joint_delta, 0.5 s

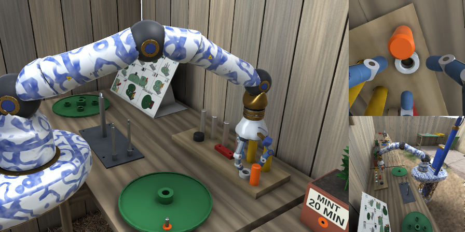R joints 26 62 10 58 -11 61 -148, 631 -228 77, 0 -1 -100, -66 75 -1, 57, tips 0 -37 146, 31 18 146, -31 18 147. Torso joints 583. Base. Camera -22 -800 613, 50 75 -42, 84 -55 2

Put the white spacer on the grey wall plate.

R503513503499502490497501t500501500i500500500m501500500 B500500500
